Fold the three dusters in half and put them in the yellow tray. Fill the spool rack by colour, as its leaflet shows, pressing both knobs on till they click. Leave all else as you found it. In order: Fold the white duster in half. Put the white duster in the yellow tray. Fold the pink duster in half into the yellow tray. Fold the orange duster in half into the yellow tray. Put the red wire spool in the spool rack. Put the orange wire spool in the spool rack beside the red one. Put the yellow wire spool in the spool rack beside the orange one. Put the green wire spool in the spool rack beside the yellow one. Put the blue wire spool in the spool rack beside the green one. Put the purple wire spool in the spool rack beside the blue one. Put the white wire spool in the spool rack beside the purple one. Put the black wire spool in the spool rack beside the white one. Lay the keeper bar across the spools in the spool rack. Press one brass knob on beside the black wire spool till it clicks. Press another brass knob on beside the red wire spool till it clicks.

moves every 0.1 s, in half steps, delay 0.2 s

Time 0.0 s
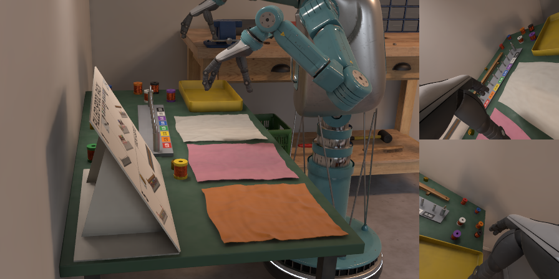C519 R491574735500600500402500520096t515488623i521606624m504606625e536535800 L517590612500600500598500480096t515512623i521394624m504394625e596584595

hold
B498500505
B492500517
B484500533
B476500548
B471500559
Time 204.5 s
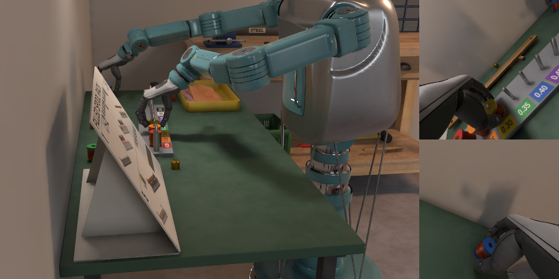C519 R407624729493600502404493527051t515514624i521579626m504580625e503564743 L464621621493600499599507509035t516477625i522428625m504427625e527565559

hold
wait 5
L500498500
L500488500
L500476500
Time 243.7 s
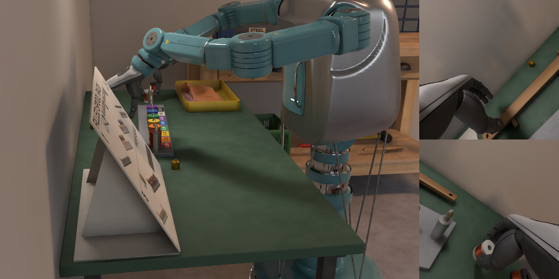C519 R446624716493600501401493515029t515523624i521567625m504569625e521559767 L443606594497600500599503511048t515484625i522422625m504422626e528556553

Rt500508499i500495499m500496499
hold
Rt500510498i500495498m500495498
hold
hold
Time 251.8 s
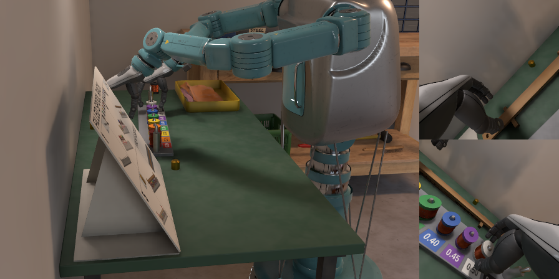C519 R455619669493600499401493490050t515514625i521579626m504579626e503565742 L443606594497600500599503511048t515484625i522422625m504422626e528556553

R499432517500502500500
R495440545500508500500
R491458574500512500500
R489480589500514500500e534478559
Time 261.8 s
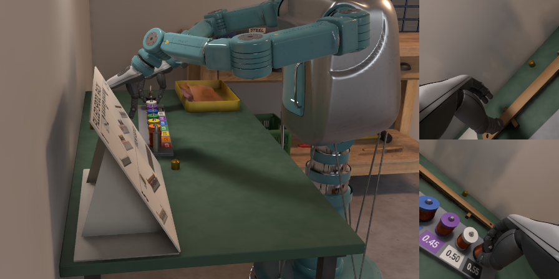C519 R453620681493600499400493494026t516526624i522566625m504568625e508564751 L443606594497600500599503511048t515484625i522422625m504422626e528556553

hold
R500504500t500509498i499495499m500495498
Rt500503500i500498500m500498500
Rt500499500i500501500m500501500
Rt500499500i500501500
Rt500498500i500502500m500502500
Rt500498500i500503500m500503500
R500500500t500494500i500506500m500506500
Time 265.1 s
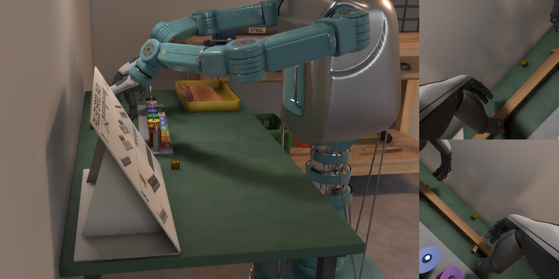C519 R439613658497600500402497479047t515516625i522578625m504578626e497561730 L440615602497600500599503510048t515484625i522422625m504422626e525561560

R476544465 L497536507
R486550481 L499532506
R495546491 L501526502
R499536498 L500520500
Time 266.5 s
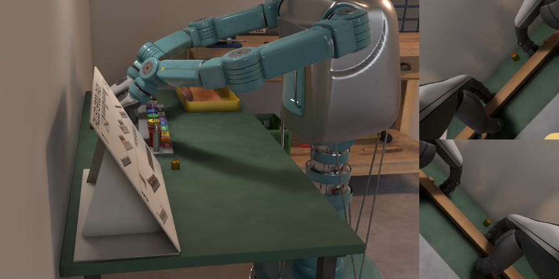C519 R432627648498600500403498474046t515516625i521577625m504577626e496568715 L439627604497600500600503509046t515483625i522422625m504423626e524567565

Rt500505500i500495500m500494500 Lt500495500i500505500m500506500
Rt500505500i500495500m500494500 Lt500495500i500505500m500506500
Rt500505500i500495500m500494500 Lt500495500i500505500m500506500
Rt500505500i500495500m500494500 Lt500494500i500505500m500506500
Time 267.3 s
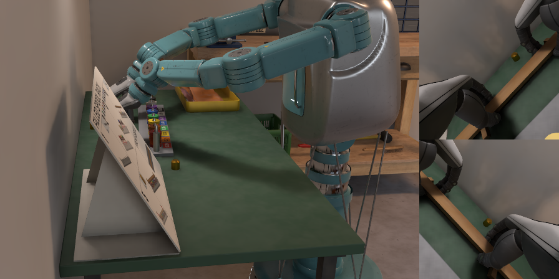C519 R431627648497600500404497474023t515526625i521565626m504563626e496567715 L439627604497600500600503509023t516473625i522434626m504436626e524567565

Rt501518495i500491497m501494498 Lt501482495i500510497m501506498
hold
Ri499490497m500493497 Lm501507497
hold
hold
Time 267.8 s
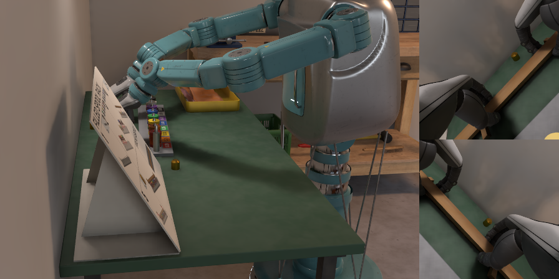C519 R431627648498600500403498474021t515528624i521564625m504563626e496568715 L439627604497600500600503509021t516471624i521435625m504436626e524567565

hold
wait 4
R500494500 L503492501
R503486501 L503484501
R503474501 L503476501e499482494
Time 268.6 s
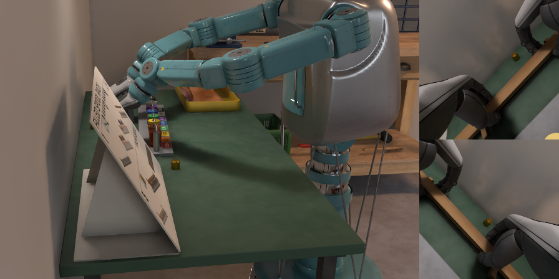C519 R432627648498600500403498474021t515528624i521564625m504563625e496568715 L439627604497600500600503509021t516472624i521435625m505436625e524567565

R503468501 L504470500
R506462501 L506464501
R509462504 L508462502
R513462506 L513462506
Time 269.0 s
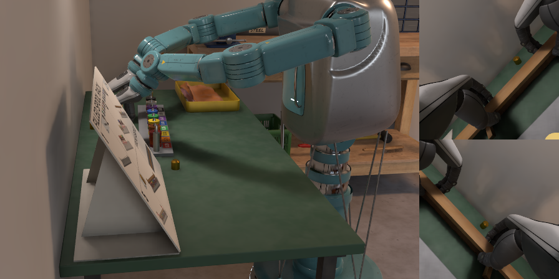C519 R432622648497600500404497474021t515528624i521564625m504563625e495565717 L440622604497600500600503509021t516472624i521435625m505436625e524564563

R518464510 L518462510
R525468513e498480527 L523466511
R528472515 L527472514
R531478516 L529478517
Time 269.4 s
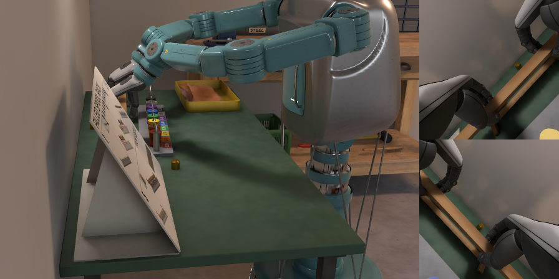C519 R435614649497600500404497474021t515528624i521564625m504563625e495562720 L443614606497600500600503509021t516472624i521435625m505436625e525561561

R532480518 L529480517e504484488
R533482519 L533482519
R533484519 L533484519
R533486519499502498500 L533486519501502497500
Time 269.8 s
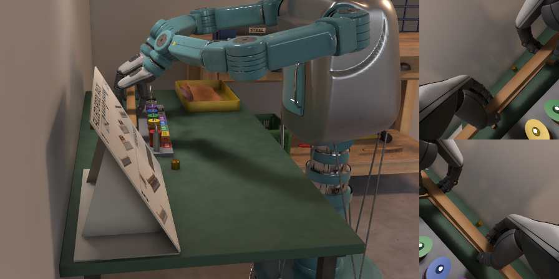C519 R442609653497600500403497474021t515528624i521564625m504563625e495559727 L449609609497600500600503509021t516472624i521435625m505436625e526559558

R533486519 L532486518
R535492518 L533492519
R535498518 L535498518500500500500
R531506516 L531506516
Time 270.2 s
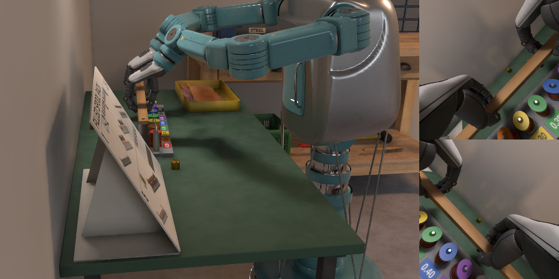C519 R449606657498600499403497475021t515528624i521564625m504563625e497559733 L457606613498600500600502508021t516472624i521435625m505436625e526557556

R525510513 L526510515
R518510510 L518510510
R513506506 L514506508
R507502503
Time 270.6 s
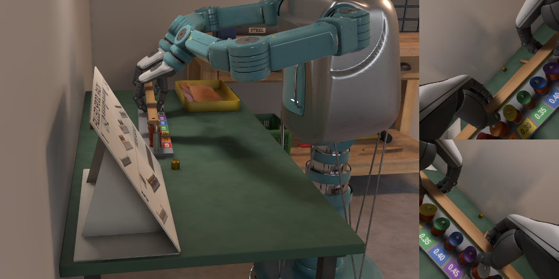C519 R455608660498600499403498475021t515528624i521564625m504563625e499559738 L463607617497600500600503508021t516472624i521435625m505436625e527558555

R503502501
hold
R500500500
L500500500
hold
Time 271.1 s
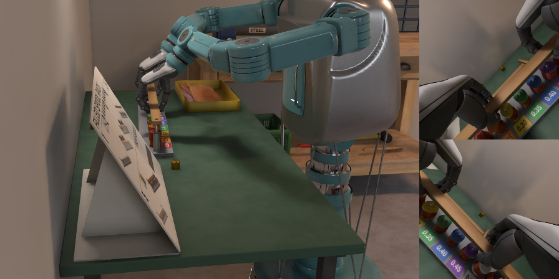C519 R456608661498600499403498475021t515528624i521564625m504563625e500560739 L464608617498600500600502508021t516472624i521435625m505436625e527559555

hold
R500500500 L500502500
R502502499 L500506500
R503506501 L503508501
R503508501 L503508501
R500508500 L500508500
R500508500e499496498 L500508500
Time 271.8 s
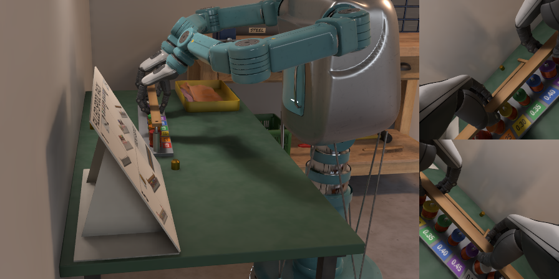C519 R457609661498600499403498475021t515528624i521564625m504563625e500560739 L464609617498600500600502508021t516472624i521435625m505436625e527560555

R500508500 L500508500
R500508500 L500508500
R500508500 L500508500
R500508500 L500508500
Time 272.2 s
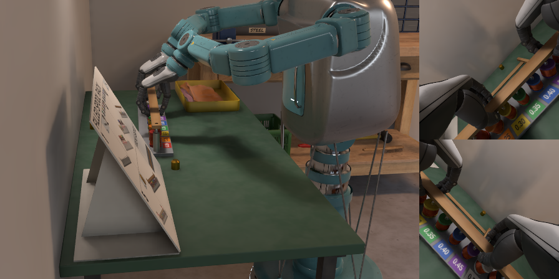C519 R457611661498600499403498475021t515528624i521564625m504563625e500560739 L464611617498600500600502508021t516472624i521435625m505436625e527561555

R500508500 L500508500
R500508500 L500508500
R500508500 L500508500
R500508500 L500508500
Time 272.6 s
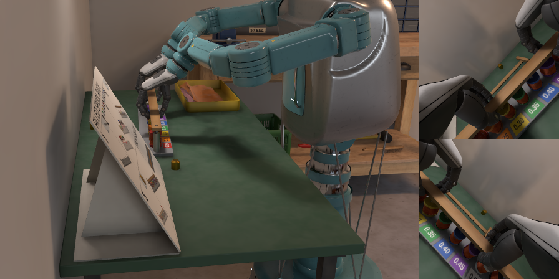C519 R457613661498600499403498475021t515528624i521564625m504563625e500561739 L464613617498600500600502508021t516472624i521435625m505436625e527561556

R500508500 L500508500
R500508500 L500508500e500498500
R500506500 L500506500e500496500
hold
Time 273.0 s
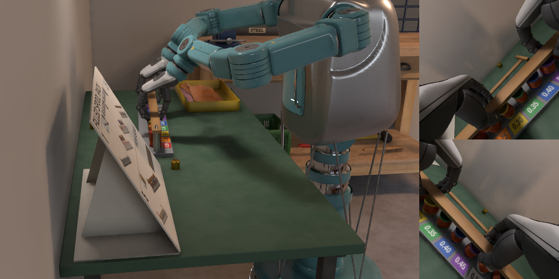C519 R457614661498600499403498475021t515528624i521564625m504563625e500562739 L464614617498600500600502508021t516472624i521435625m505436625e528562556

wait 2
Rt500508498i500495499m500497499 L500502500t501492498i500505499m500503499
Rt500499500i500499500m500499500 Lt501500500i500500501m500501500
Ri500501500m500501500 Lt500501500i500499500m500499500
Rt500499500i500502500m500502500 Lt500501500i500498500m500498500
Rt500499500i500502500m500503500 Lt500502500i500498500m500497500
Rt500498500i500503500m500503500 Lt500502500i500497500m500497500
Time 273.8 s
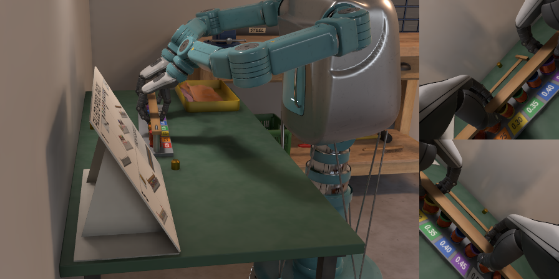C519 R457615661498600499403498475024t515526624i521565625m504564626e500562739 L464615617498600500600502508024t516473625i521434626m505435626e528562556

Rt500493500i500507500m500509500 Lt500507500i500493500m500492500
Rt500495500 Lt499506500i500495500
Li500496500
hold
hold
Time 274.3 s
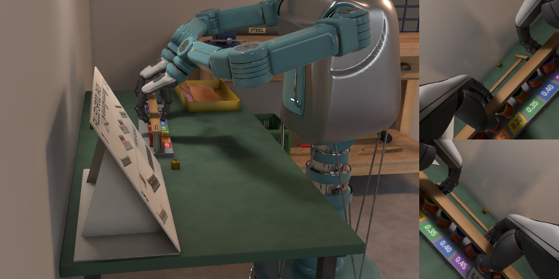C519 R457615661498600499403498475036t515521624i521572625m504572626e500562739 L464615617498600500600502508036t516479625i521428626m505428626e528562556

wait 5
R500494500 L500492500
R500484500 L500482500
R495474496 L502468496
R485468491501502502500 L505456490
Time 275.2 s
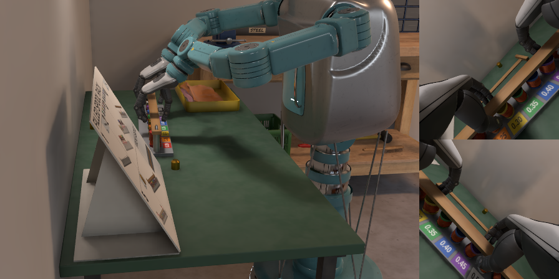C519 R457615661498600499403498475039t515520624i521573625m504574626e500562739 L464615617498600500600502508039t515480625i521426626m505426626e527562556

R471472483499506503500 L510458475500492500500
R458484474499510506500 L518472456500480500500
R448494469500512507500 L522488441500470500500e518490468
R446498465500512507500 L527496434498468501500
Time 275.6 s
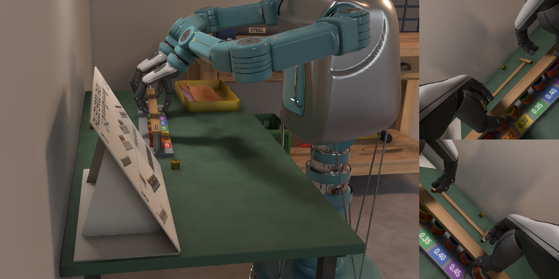C519 R454609659497600499403497477039t515520624i521573625m504574626e499560736 L465607615497600500599503510039t515480625i521426626m505426626e528558553

R446502465498512508500 L528498431498470501500
R448506466498510508500e488500446 L528500431500470500500
R450510465500510507500e490500445 L528502431500470500500
R450512465500512507500e493504439 L528506431500470500500
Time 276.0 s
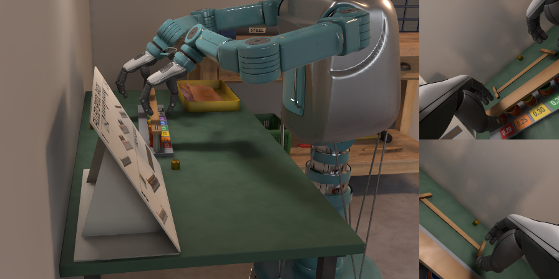C519 R442608652492600499401492485039t515520624i521573625m504574626e496561726 L470605602497600499595504531039t515480625i521426626m505426626e533557546

R452518464499512506500e496508437 L526510432500470500500
R454522463499512506500 L524514433499468498500
R455526465500512507500 L524518433499466498500
R454528467500510507500 L524522433500466500500e527506479
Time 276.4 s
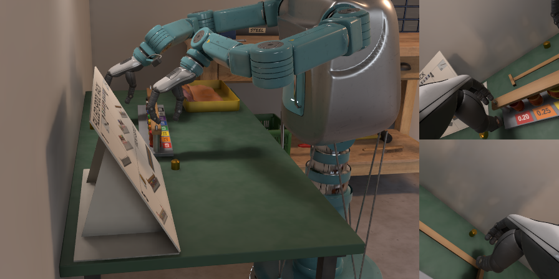C519 R432611645488599500401488493039t515520624i521573625m504574626e494561713 L476606587496600499586504551039t515480625i521426626m505426626e539558538

R458530474500508504500 L524528436498466501500e525506480
R464530484 L521532440498468501500
R471528492 L519538451499476498500
R479522497 L511540465499486498500
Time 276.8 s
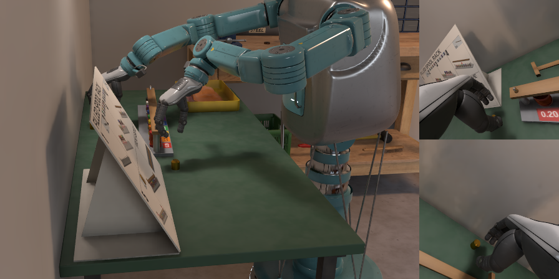C519 R422617638485599501401485501039t515520624i521573625m504574626e495563698 L481611573497600498571504571039t515480625i521426626m505426626e545560534

R489514497 L505538478500496500500
L503532486
L502520492
hold
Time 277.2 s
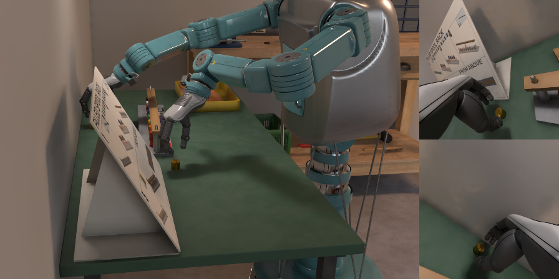C519 R418621637485599501401485501039t515520624i521573625m504574626e497565691 L484619565498600497562504578039t515480625i521426626m505426626e549563532

hold
L500500500
hold
Rt500503500i500497500m500496500 Lt500497500i500503500m500503500
R497504499t500504499m500498499 L500504500t500494499m500502499
R494506499t500502500i500498500m500497500 L498506501t500497500m500503500
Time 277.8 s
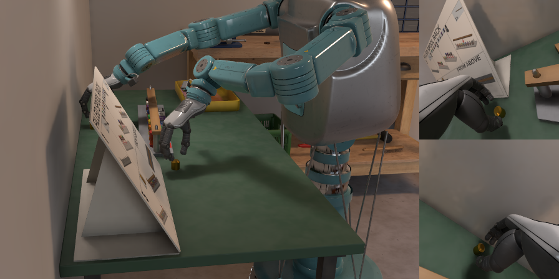C519 R417621637484599501401484501039t515520624i521573625m504574626e497565691 L484621564498600497562504578039t515480625i521426626m505426626e550564531

R492508498t500504499i500497499m500498499 L498508501
R492508498t501509499i500494499m500496499 L500508500
R494510499t500501500i500499500m500499500 L500510500
R496510500498500501500t500497501i500502501m500501501 L500510500
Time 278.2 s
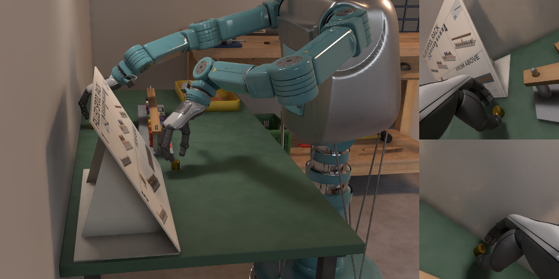C519 R416623637484599501401484501031t515524624i521569625m504570625e497565690 L484622564498600497562504578033t515477625i521429626m505429626e550564531

R496510500m500502501 L500510500
R497510499 L500508500
R499510498t500499500 L500510500
R499510498 L498510501
